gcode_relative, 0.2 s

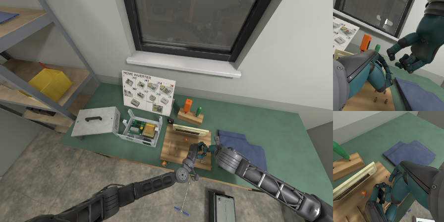R 424 -188 161, 16 52 -84, 44 -80 -41, 10, tips 18 29 107, 18 65 108, 7 43 74, -10 40 66. L 427 -193 124, 43 -81 -40, -89 -29 -36, 0, tips 18 -38 106, 20 -52 107, 7 -45 65, -10 -42 57. Base. Head 11 59. Camera 227 13 827, 51 10 -86, 20 -98 0

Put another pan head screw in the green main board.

T1 G91 G1 X0.1 Y0.1 Z-1.7 A0.2 B-0.1 C-0.1 S9.6
